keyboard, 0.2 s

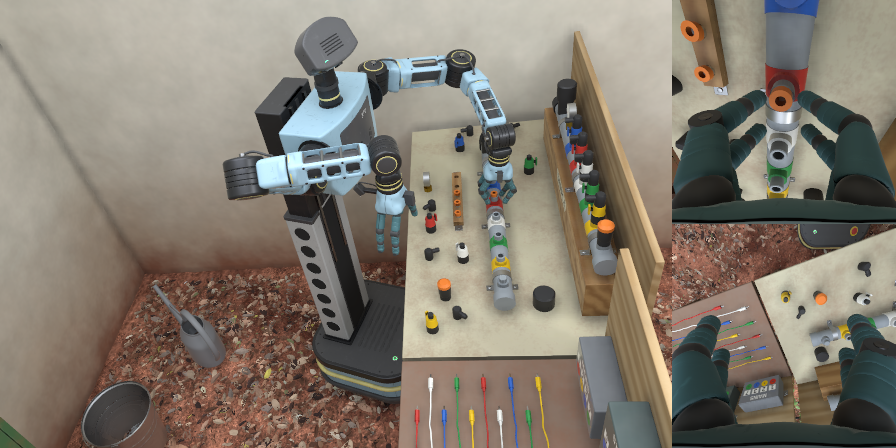R -53 991 1031, 0 100 0, 42 0 91, 112, tips 19 -66 131, 19 66 131, -19 66 131, -19 -66 131. L 241 1274 1407, -8 100 -2, 99 8 -6, 28, tips 19 20 132, 19 -24 132, -19 -26 131, -19 26 131. Base. Camera 1380, -14 67 73, 98 20 0

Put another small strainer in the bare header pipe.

L> d1 r13 z9 thumb 0 -2 0 index 0 3 0 middle 0 5 0 ring 0 -5 0
